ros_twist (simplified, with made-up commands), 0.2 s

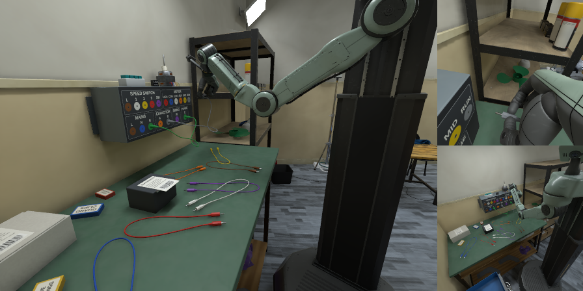R 133 -732 1122, 12 -45 -88, -97 -23 -2, 0, tips 22 42 128, 25 66 131, 8 54 76, -14 52 67. Base. Camera 868 90 1173, -69 -67 -28, -69 73 -3

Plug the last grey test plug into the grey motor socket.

twist: {linear: {x: 0.048, y: -0.113, z: -0.051}, angular: {x: 0.03, y: 0.01, z: -0.01}}
gripper: {position: 0.000}
thumb: {thumb_x: 0.000, thumb_y: 0.000, thumb_z: 0.000}
index: {index_x: 0.000, index_y: 0.000, index_z: 0.000}
middle: {middle_x: 0.000, middle_y: 0.000, middle_z: 0.000}
ring: {ring_x: 0.000, ring_y: 0.000, ring_z: 0.000}
cmd_vel: {linear: {x: 0.000, y: 0.000}, angular: {z: 0.00}}
